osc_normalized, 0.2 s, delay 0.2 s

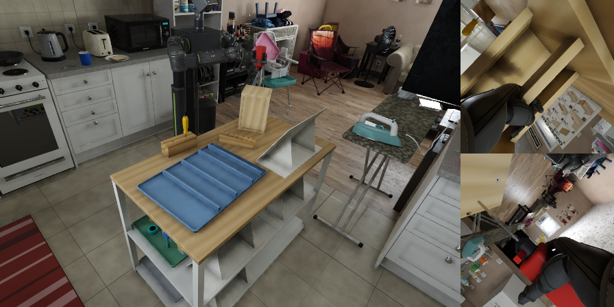R 624 5 1236, 95 31 -2, -31 94 -10, 30, tips 12 -1 106, 22 45 100, 4 38 100, -12 40 99, -24 48 90. L 618 71 934, 96 28 -1, -28 96 11, 0, tips 16 -64 75, 20 -50 101, 5 -30 74, -9 -21 60, -24 -89 85. Base. Camera 1511 -1262 1646, -54 62 -57, 72 69 7

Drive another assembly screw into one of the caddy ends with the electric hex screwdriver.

[0.051, -0.234, -0.150, -0.007, -0.005, -0.081, 0.64, 0.000, 0.000, 0.000, 0.000, 0.000, 0.000, 0.000, 0.000, 0.000, 0.000, 0.000, 0.000, 0.000, 0.000, 0.000, -0.001, -0.002, 0.001, 0.000, 0.000, 0.000, 1.00, 0.000, 0.000, 0.000, 0.000, 0.000, 0.000, 0.000, 0.000, 0.000, 0.000, 0.000, 0.000, 0.000, 0.000, 0.000, 0.000, 0.000, 0.000]
